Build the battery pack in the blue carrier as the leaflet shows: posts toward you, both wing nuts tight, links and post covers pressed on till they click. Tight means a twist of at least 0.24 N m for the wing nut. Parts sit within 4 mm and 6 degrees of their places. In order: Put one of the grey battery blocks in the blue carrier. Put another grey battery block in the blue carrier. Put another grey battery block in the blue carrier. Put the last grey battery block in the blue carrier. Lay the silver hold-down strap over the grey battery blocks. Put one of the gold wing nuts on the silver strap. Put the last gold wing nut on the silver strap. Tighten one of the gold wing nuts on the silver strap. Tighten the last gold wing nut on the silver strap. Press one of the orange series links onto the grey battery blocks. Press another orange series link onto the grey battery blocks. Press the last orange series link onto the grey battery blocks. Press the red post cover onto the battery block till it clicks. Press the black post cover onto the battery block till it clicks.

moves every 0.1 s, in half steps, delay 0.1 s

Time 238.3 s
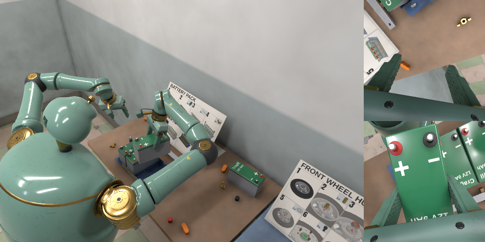C539 R474702461474595485447499585065e524661408 L430706513521594526402519509069e346652501

R487510501500474500500e486496517
R494514500500482500500e493504510
R497518497e499510504
R500510497499498501500e500510503
Re500500500
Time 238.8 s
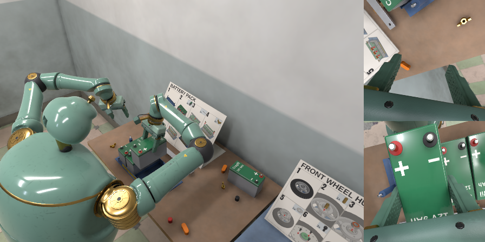C539 R472709462477596482436499577065e522663411 L430706513521594525402519509069e346652501

Re500490497
R499482499
hold
R499492499
R500502500
